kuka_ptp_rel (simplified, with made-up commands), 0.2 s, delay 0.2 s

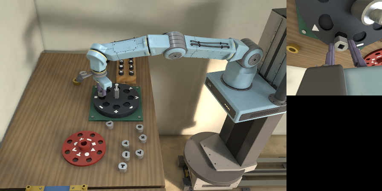R joints -1 74 -29 34 2 90 118, 775 -84 79, 0 -1 -100, -34 94 -1, 33. Torso joints 580. Camera 926 880 880, -28 -71 -65, -95 30 7

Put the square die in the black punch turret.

PTP_REL {A1 0.19, A2 0.42, A3 0.35, A4 -0.04, A5 0.31, A6 0.01, A7 -0.14}
GRIP(0.0)
